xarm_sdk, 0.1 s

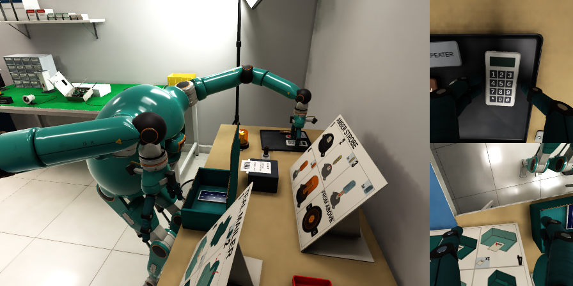R 328 -394 165, 0 0 -100, -1 100 0, 126, tips 0 -75 146, 12 74 147, -12 74 147. L 612 379 26, -1 2 -100, 19 -98 -2, 65, tips 0 42 145, 12 -41 147, -12 -41 147. Base. Camera 622 -780 615, -31 82 -48, 94 35 -2
right.set_servo_cartesian([328.3, -394.0, 165.2, -179.8, 0.1, -179.2])
right.set_gripper_position(850)
right.move_thumb(0.0, -74.9, 145.6)
right.move_index(11.5, 73.5, 146.6)
right.move_middle(-11.5, 73.7, 146.7)
left.set_servo_cartesian([611.7, 378.6, 25.9, -179.0, 0.4, 11.1])
left.set_gripper_position(441)
left.move_thumb(0.0, 41.9, 145.3)
left.move_index(11.5, -40.6, 146.8)
left.move_middle(-11.5, -40.6, 146.6)
base.move(0.0, 0.0, 0.0)

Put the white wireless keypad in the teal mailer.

right.set_servo_cartesian([328.3, -394.0, 165.1, -179.8, 0.1, -179.2])
right.move_index(11.5, 73.6, 146.6)
right.move_middle(-11.5, 73.6, 146.8)
left.set_servo_cartesian([611.6, 378.8, 20.3, -179.0, 0.4, 11.1])
left.set_gripper_position(443)
left.move_thumb(0.0, 42.5, 145.3)
left.move_index(11.5, -40.5, 146.8)
left.move_middle(-11.5, -41.4, 146.6)
